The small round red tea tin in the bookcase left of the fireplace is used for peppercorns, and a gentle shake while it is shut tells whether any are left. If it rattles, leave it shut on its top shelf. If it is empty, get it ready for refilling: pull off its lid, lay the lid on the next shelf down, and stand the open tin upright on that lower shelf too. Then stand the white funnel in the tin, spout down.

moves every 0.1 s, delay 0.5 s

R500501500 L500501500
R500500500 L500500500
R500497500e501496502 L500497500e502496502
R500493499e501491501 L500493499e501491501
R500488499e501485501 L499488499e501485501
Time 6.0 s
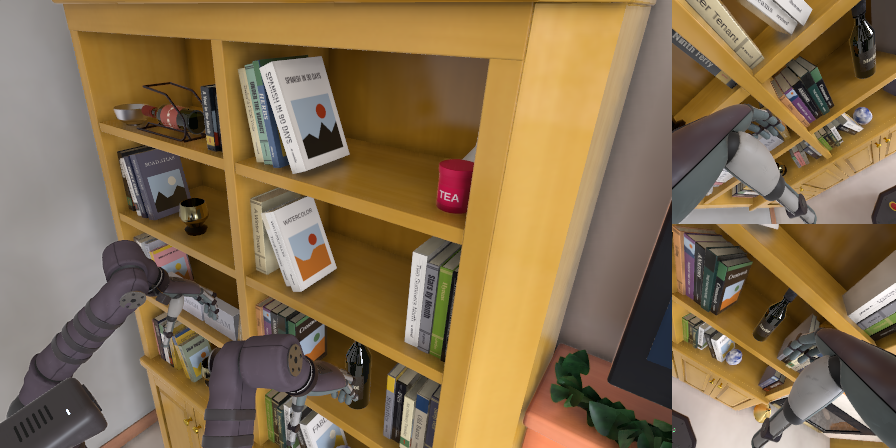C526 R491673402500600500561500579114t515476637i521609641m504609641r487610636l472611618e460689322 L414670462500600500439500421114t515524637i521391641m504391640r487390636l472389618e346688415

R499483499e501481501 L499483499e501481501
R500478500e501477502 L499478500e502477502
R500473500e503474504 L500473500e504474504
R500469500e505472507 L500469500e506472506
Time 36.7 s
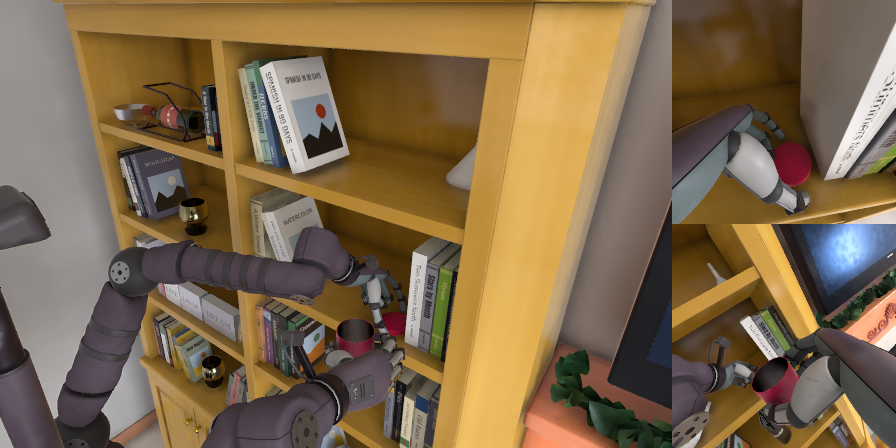C526 R508624395494538592599492510053t514508640i521576641m504577641r487575637l473571621e445652269 L529645443544586476453499412055t515507640i515409640m507465579r491468570l478468562e399618440

Rt502538490e474486511 L480496498497498498500
Re468483514
Re468483516
Re470483517
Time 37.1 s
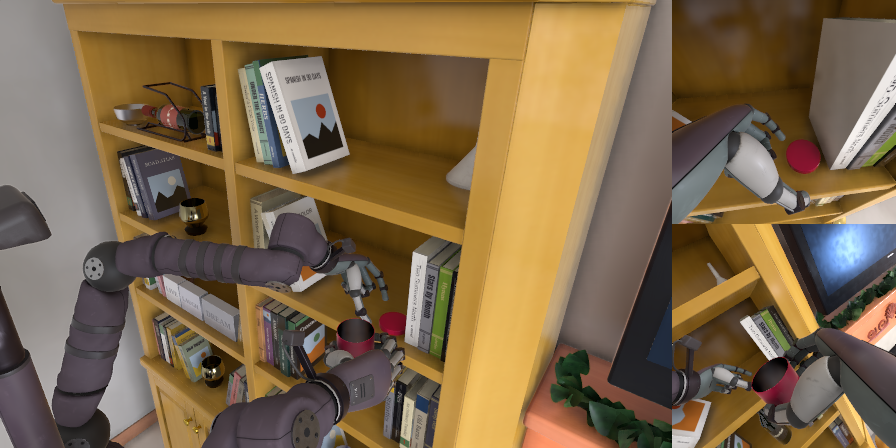C526 R508624395494538592599492510053t514508640i521576641m504577641r487575637l473571621e445652269 L516637441549583474457498410054t515507640i515410640m507465579r491468570l478468563e384613437

Re472484518
Re473485519
Re475485519
R499501504e479485519 L491498500499499499500
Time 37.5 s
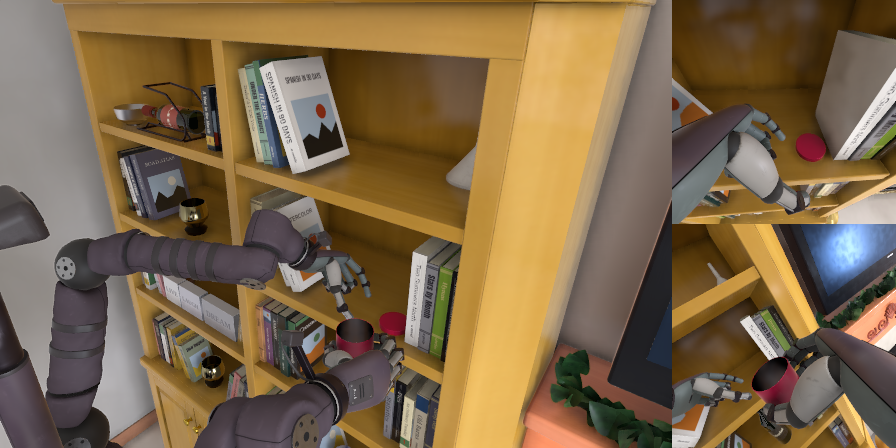C526 R508624395494538592599492510053t515508640i521577641m504577641r487575637l473571621e435647273 L511636441551581473458496409054t515507640i515410640m507465579r491468570l478468563e379612435

R498502513e487484518 L470492498497497496500
R496504524 L449485496494494493500
R494506539 L435480495491492491500
R493508549 L431478496490491490500
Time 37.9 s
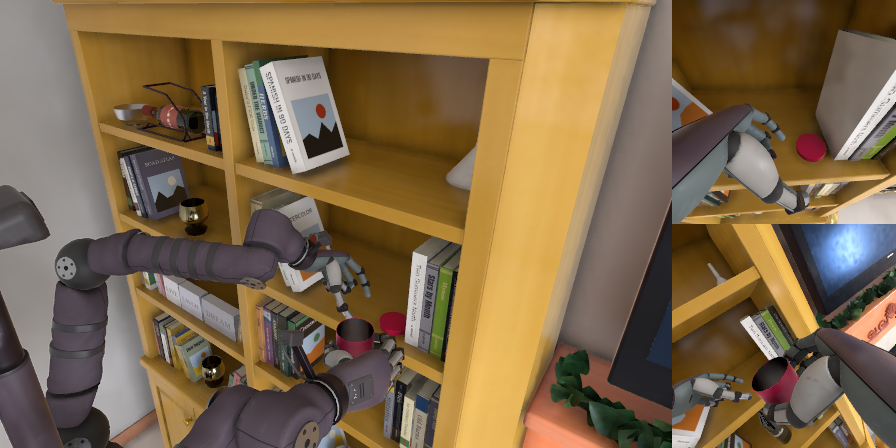C526 R508624395494538592599492510053t515508640i521577641m504577641r487575637l473571621e426642279 L511636441551581473458496409054t515507640i515410640m507465579r491468570l478468563e379612435

R493510558 L431477497489490489500
R494512562 L433476498488490489500
R494512563 L434474499487489488500
R494512563 L435472500487489487500
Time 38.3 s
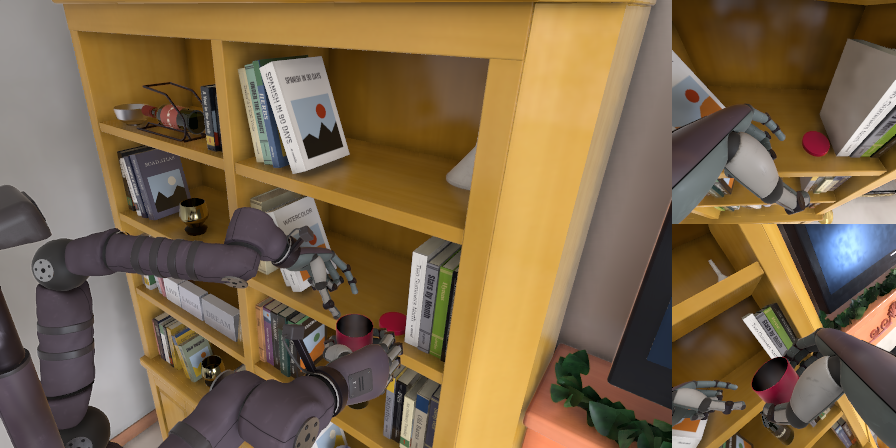C526 R507624402494538592599492510053t515508640i521577641m504577641r487575637l473571621e422636285 L499632439558576472463494407054t515507640i515410640m507465579r491468570l478468563e364610429

R493511563501500500500 L436471501486488486500
R494511563 L438471501486487486500
R494513563 L439472501485487486500
R496515560 L440471501486488487500
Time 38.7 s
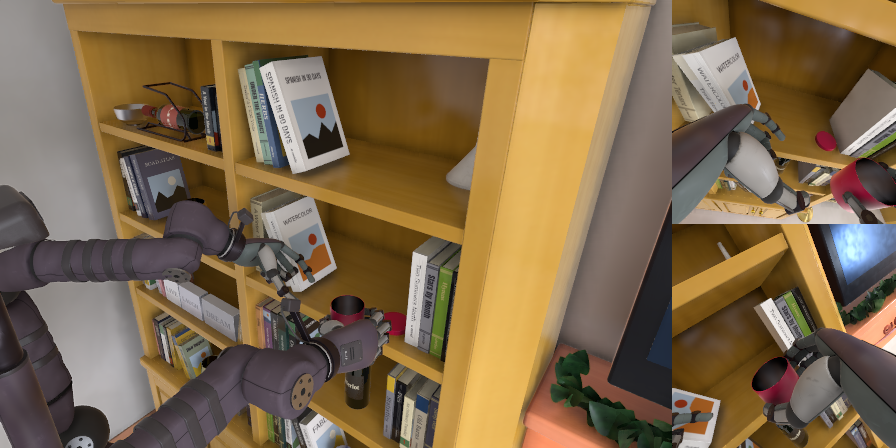C526 R504628424494538592599492510053t515508640i521577641m504577641r487575637l473571621e421625299 L474621438573561470474484405054t515507640i515410640m507465579r491468570l478468563e341612413

R499519554 L442472501486488487500
R501521545 L446474500487489488500
R503520533 L456479499489490489500
R503515521 L468484499492493492500
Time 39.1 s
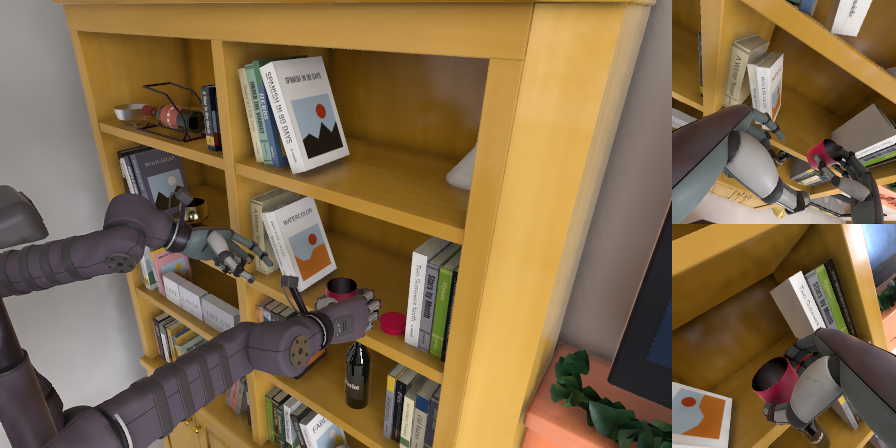C526 R502631442494538592599492510053t515508640i521577641m504577641r487575637l473571621e419616319 L457612438585545473483474405054t515507640i515410640m507465579r491468570l478468563e324620400

R502509511 L482491499
hold
hold
hold
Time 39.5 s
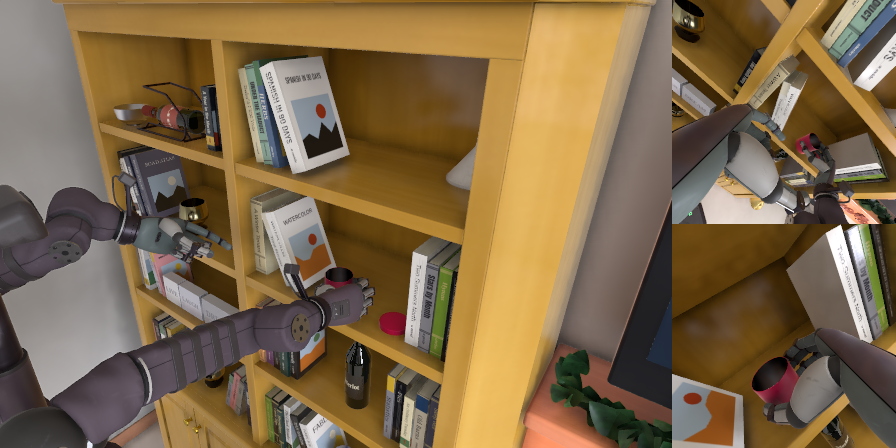C526 R502637458494538592599492510053t515508640i521577641m504577641r487575637l473571621e417612337 L439602438594528479491462408054t515507640i515410640m507465579r491468570l478468563e314628390

hold
hold
R501501499 L502502500
R502501499 L503502499
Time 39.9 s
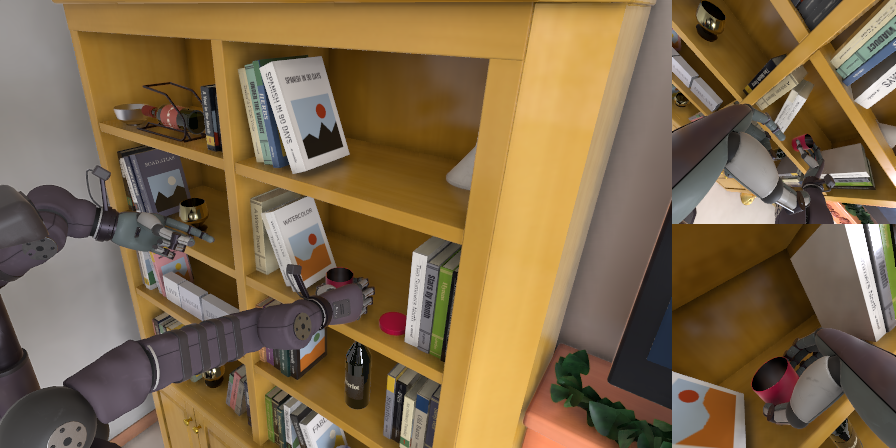C526 R502639461494537593599492510053t515508640i521577641m504577641r487575637l473571621e417612341 L434599438595524481492459409054t515507640i515410640m507465579r491468570l478468563e312631388

R503501499 L504502499
L503502499
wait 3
R500502499
R500504499
R500506499
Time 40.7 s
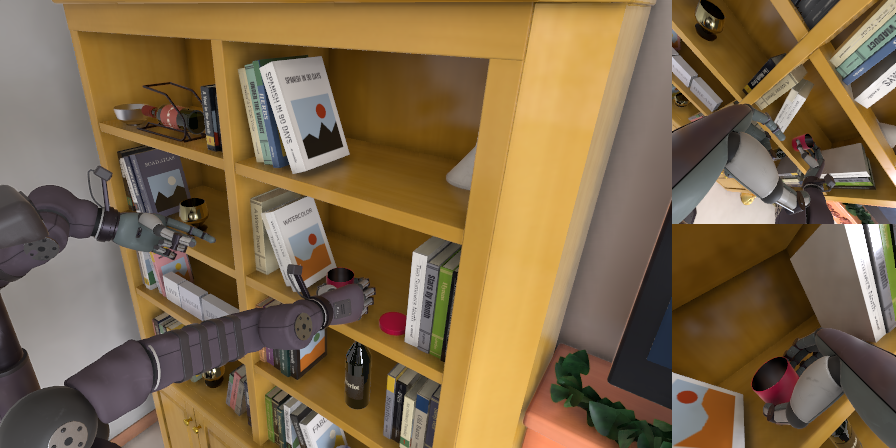C526 R502639461494537593599492510053t515508640i521577641m504577641r487575637l473571621e417612341 L435599438595524481492459409054t515507640i515410640m507465579r491468570l478468563e313630388

R501507500
R501507500
R501507500
R500507500
R501501500
hold
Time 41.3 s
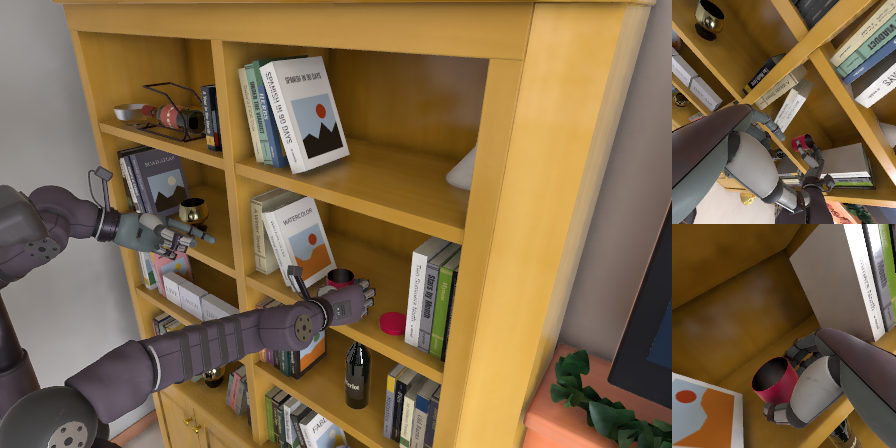C526 R502640461494537593599492510053t515508640i521577641m504577641r487575637l473571621e417612341 L435599438595524481492459409054t515507640i515410640m507465579r491468570l478468563e313630388

hold
hold
R500501500
hold
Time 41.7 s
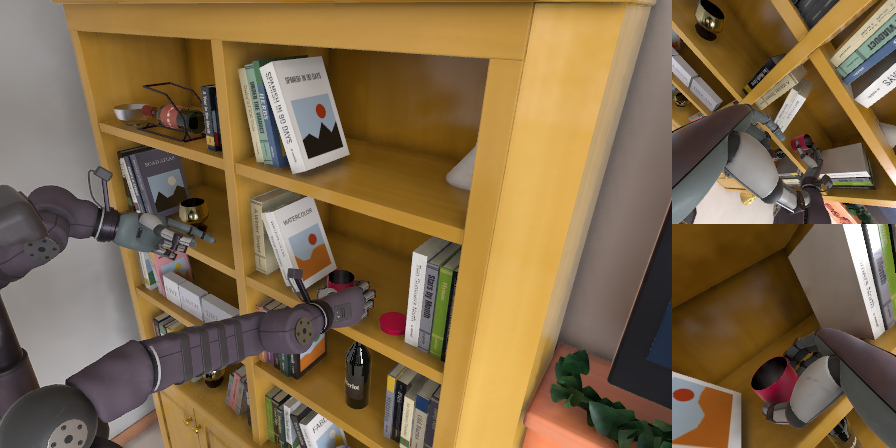C526 R502641461494537593599491510053t517509640i521577641m504577641r488575637l473571621e417612342 L435599438595524481492459409054t515507640i515410640m507465579r491468570l478468563e313630388

Rt499525496i499483497m501490498r500496499
Rt500506500i500496500m500498500r500499500
Rt500499500i500501500m500501500r500502500l500502500
Rt500497500i500504500m500504500r500504500l500504500
Rt500493499i500507499m500507499r500507500l500509500
Rt499481499i500519499m500518499r500516500l500519500
Rt499480499i500519499m500519499r500518500l500522500
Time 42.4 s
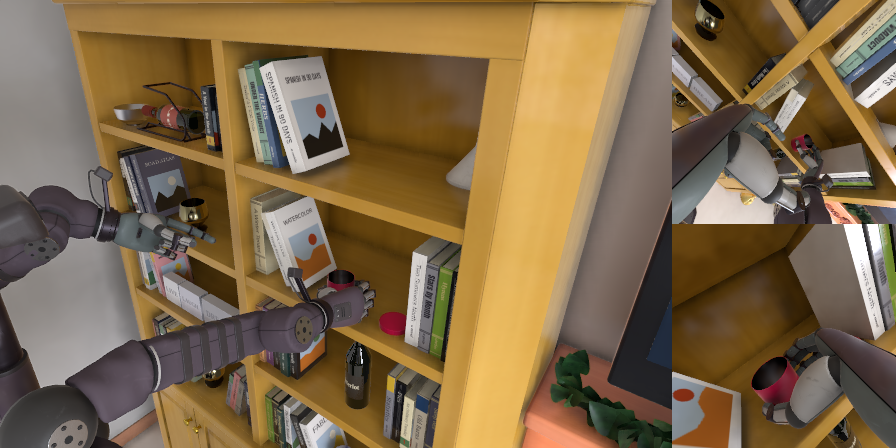C526 R502641461494537593599492510054t517508640i521577641m504577641r487575637l473571621e417612342 L435599438595524481492459409054t515507640i515410640m507465579r491468570l478468563e313630388

Rt499488500i500511500m500511500r500515499
Rt500497500i500502500m500503500r500507499l500506500
Rt500501500l500504500
hold
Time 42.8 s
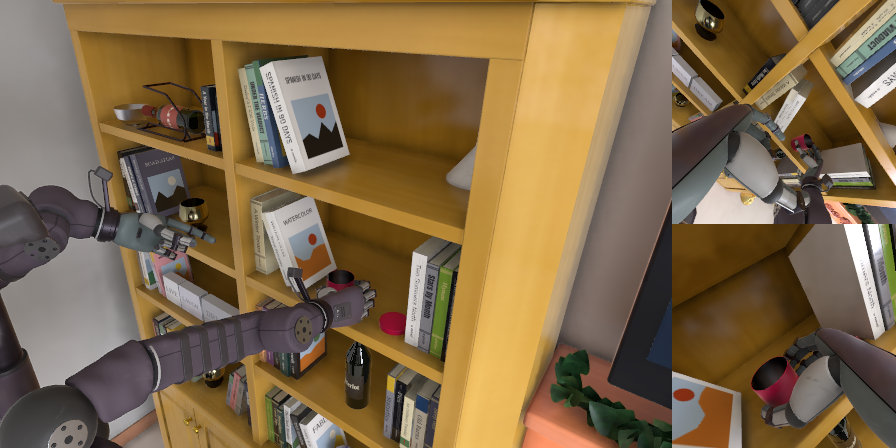C526 R502641461494537593599492510068t516500640i521584641m504584641r487581637l473579621e417612342 L435599438595524481492459409054t515507640i515410640m507465579r491468570l478468563e313630388

Rl500502500
hold
hold
hold
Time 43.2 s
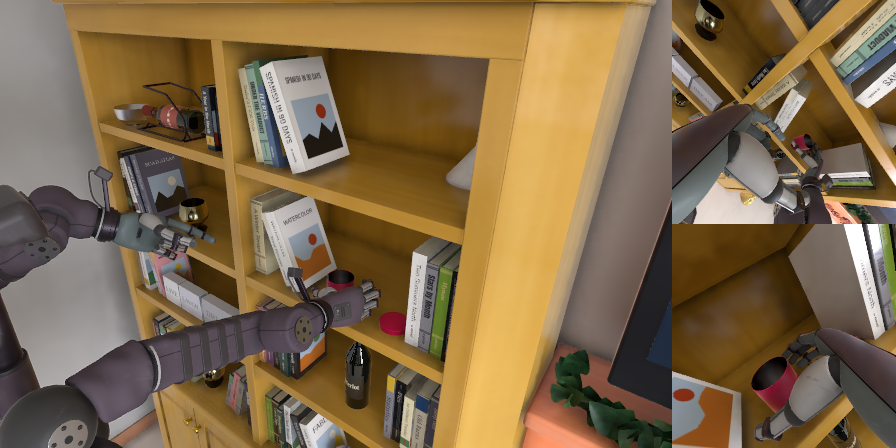C526 R502641461494537593599492510098t515485640i521599641m504599641r487599636l473601621e417612342 L435599438595524481492459409054t515507640i515410640m507465579r491468570l478468563e313630388

hold
R501500498
R501497493
R501492486
R501484475
R500477464501501500500
R498471453502502500500
R494467446502503500500
R492465442503503500500
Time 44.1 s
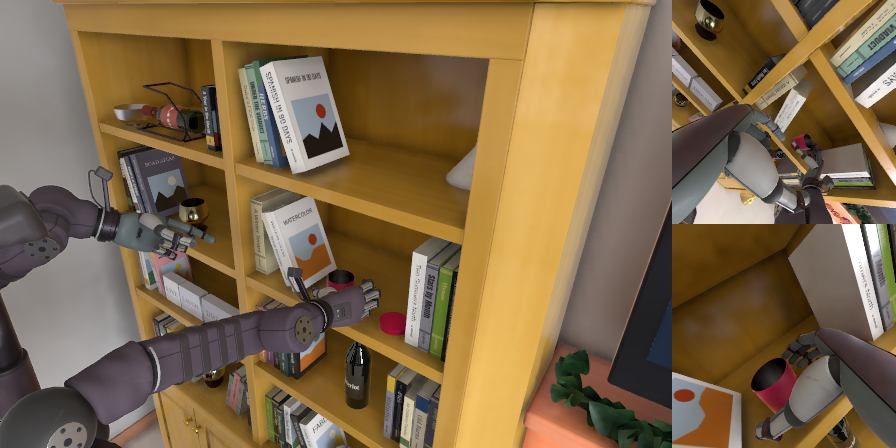C526 R502639459494537593599492510098t515485639i521599641m504599641r487599636l473602621e417612339 L435599438595524481492459409054t515507640i515410640m507465579r491468570l478468563e313630388

R491462443504504500500
R494457447505506500500
R497450454506508499500
R502444464507510499500
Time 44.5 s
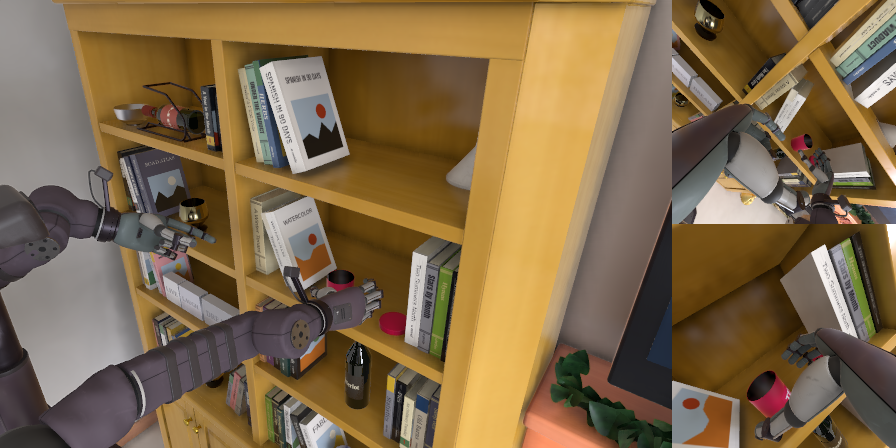C526 R502630446496536593599492508098t515485639i521599641m504599641r487599636l473602621e416615324 L435599438595524481492459409054t515507640i515410640m507465579r491468570l478468563e313630388

R507439472508511499500e485505506
R511437481509512499500e489498518
R514436486509512499500
R515436490510513499500
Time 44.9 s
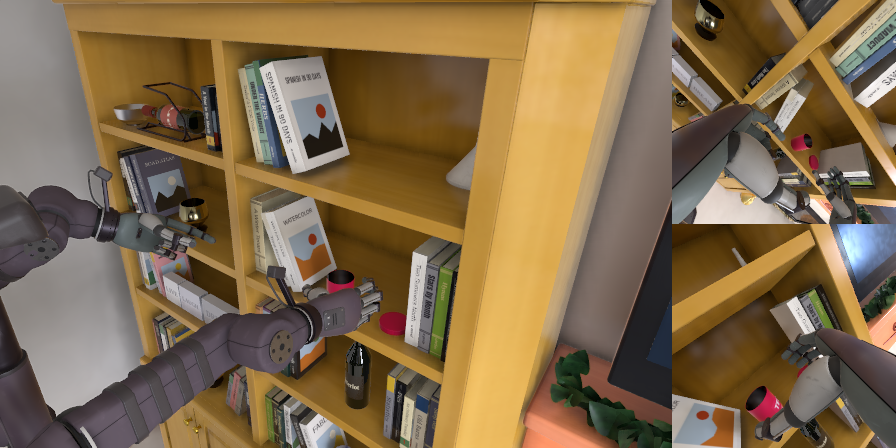C526 R500616428501531595600491501098t515485639i521599641m504599641r487599636l473602621e411623310 L435599438595524481492459409054t515507640i515410640m507465579r491468570l478468563e313630388

R517436492510513499500
R521437497510512498500
R526440503509512498500
R533444511508511499500
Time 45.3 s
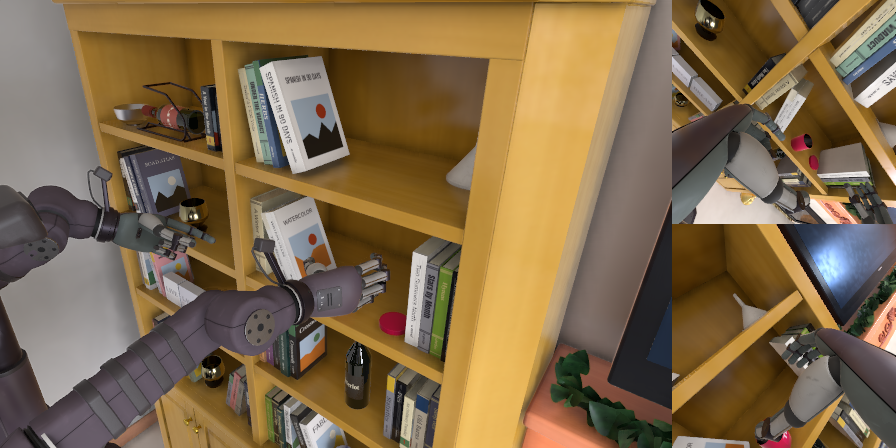C526 R505591419516520597599491486098t515485639i521599641m504599641r487599636l473602621e406624314 L435599438595524481492459409054t515507640i515410640m507465579r491468570l478468563e313630388

R539451520507509499500
R544460529506507499500
R549469536505505499500
R551479542
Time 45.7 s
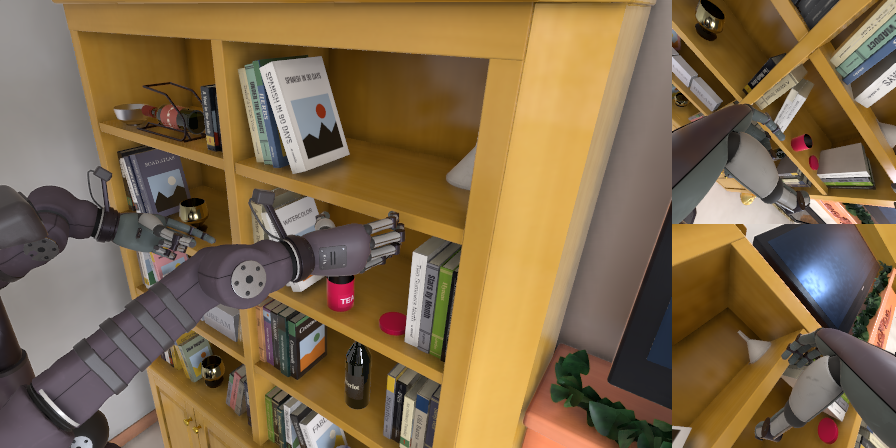C526 R511572418528511595596492473098t515485639i521599641m504599641r487599636l473602621e406619327 L435599438595524481492459409054t515507640i515410640m507465579r491468570l478468563e313630388

R552487545503502500500
R551493546
R547496544e551495537
R540498537e546498529
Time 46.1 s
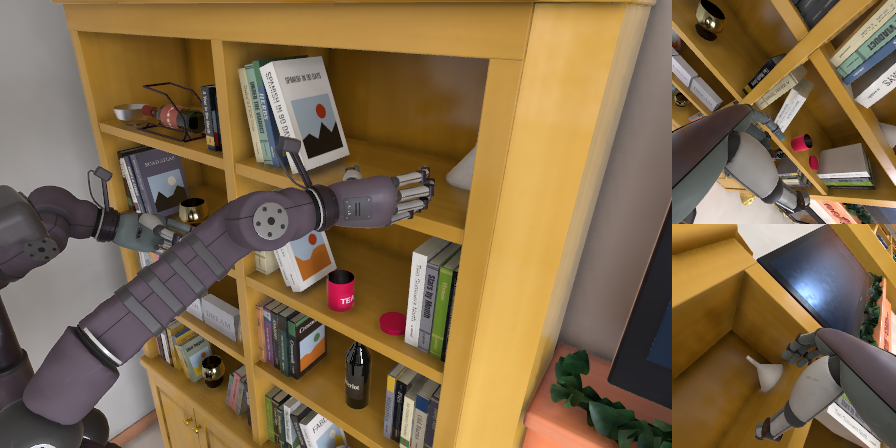C526 R524556427537505593593493463098t515485639i521599641m504599641r487599636l473602621e417612344 L435599438595524482493459409054t515507640i515410640m507465579r491468570l478468563e313630388

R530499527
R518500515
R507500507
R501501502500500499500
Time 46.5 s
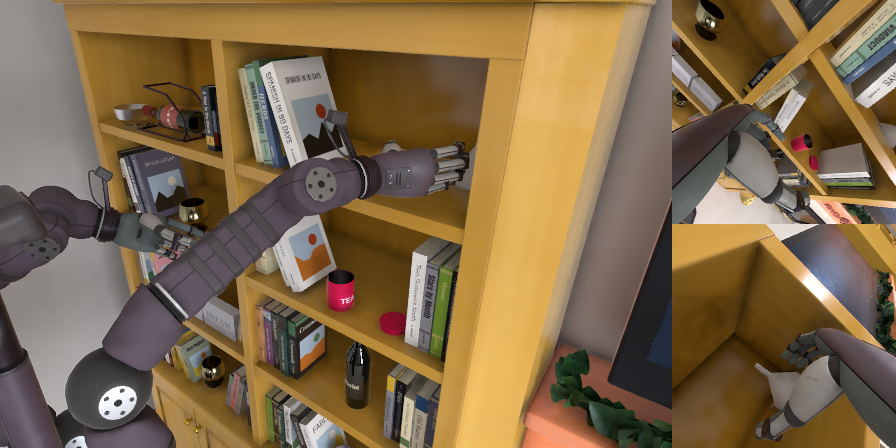C526 R541552442539503592592494461098t515485639i521599641m504599641r487599636l473602621e433609359 L435599438595524482493459409054t515507640i515410640m507465579r491468570l478468563e313630388

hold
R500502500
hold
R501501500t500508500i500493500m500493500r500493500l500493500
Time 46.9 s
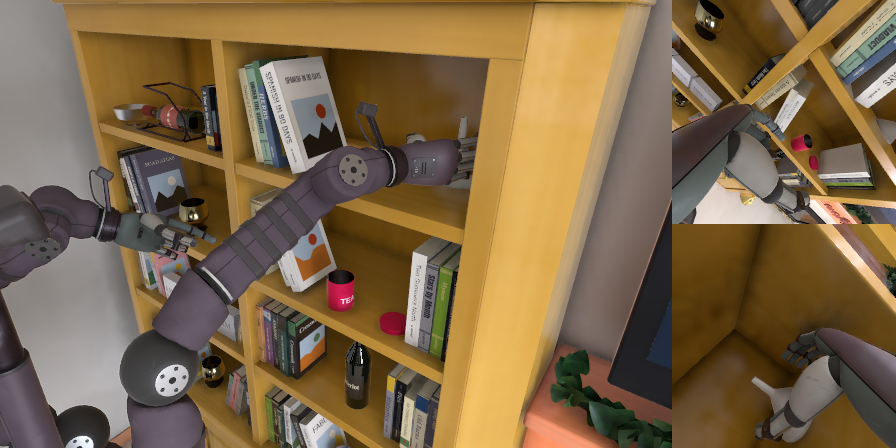C526 R549551449539503592592494461098t515485639i521599641m504599641r487599636l473602621e442609365 L435599438595524481493459409054t515507640i515410640m507465579r491468570l478468563e313630388

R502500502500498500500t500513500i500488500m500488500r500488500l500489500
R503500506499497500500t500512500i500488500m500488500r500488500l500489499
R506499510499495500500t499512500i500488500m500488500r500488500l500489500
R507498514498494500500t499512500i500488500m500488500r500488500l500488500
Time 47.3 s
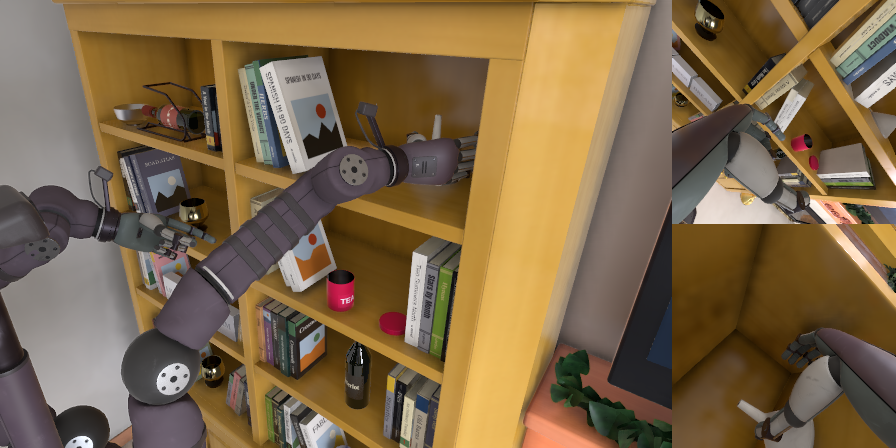C526 R549551450539502592592494461098t515485639i521599641m504599641r487599636l473602621e442609365 L435599438595524481492459409054t515507640i515410640m507465579r491468570l478468563e313630388

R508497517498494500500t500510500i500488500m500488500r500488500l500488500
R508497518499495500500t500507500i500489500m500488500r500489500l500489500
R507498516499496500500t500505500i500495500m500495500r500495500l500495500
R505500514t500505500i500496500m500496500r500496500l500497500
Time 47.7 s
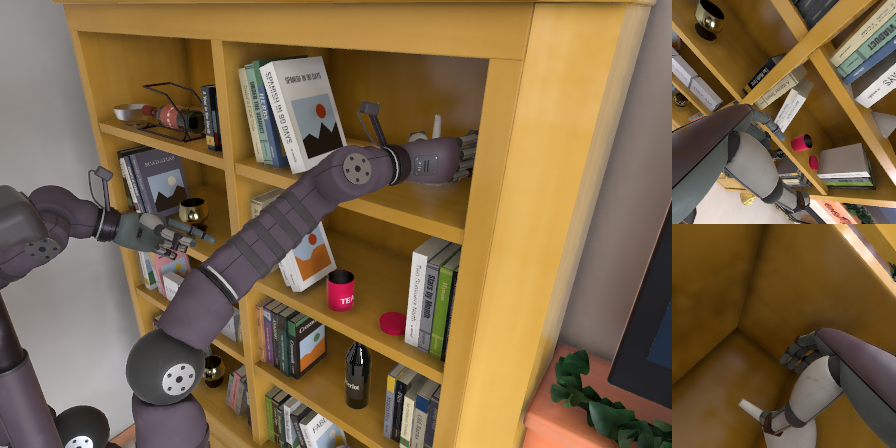C526 R550551452535503593593493465064t515503640i521582641m504582641r487582636l473585621e445608365 L435599438595524481492459409054t515507640i515410640m507465579r491468570l478468563e313630388

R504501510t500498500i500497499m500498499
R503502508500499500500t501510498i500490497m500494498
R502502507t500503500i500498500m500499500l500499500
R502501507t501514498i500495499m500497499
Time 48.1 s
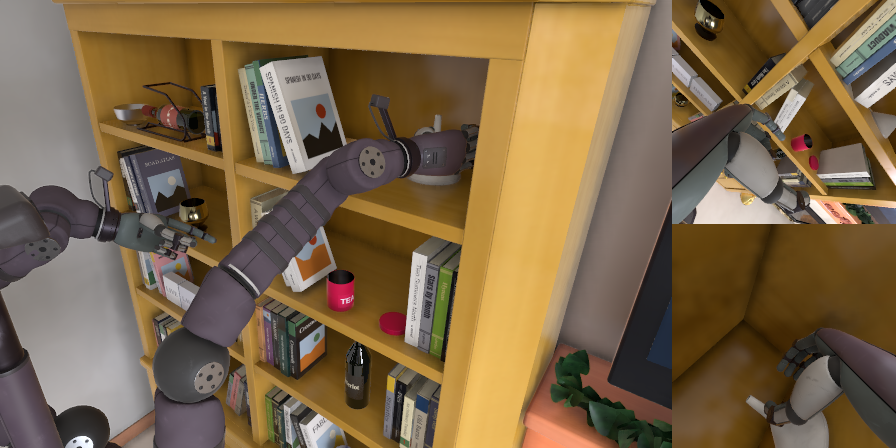C526 R552550459530505595595493470042t515513640i521570641m504570641r487570636l473573621e453609367 L435599438595524481492459409054t515507640i515410640m507465579r491468570l478468563e313630388

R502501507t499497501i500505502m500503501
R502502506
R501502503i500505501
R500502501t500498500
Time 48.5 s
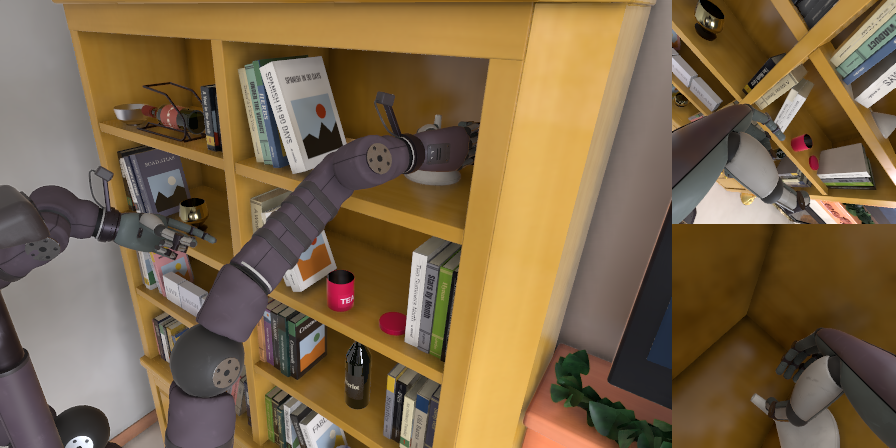C526 R553550462529505596596493471031t515519639i521564640m504566640r487568636l473572621e456610370 L435599438595524481492459409054t515507640i515410640m507465579r491468570l478468563e313630388

hold
hold
hold
hold
